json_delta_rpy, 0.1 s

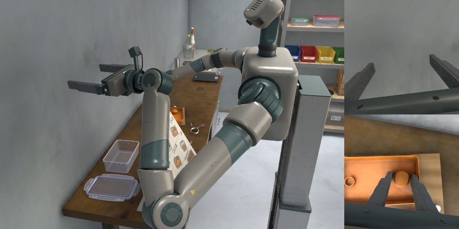R 670 -608 32, 39 1 -92, 3 -100 0, 44. L 605 304 593, 95 -31 -8, -30 -95 9, 128. Base. Camera 142 1137 907, 21 -87 -44, -97 -22 -2

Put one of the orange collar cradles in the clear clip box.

{}
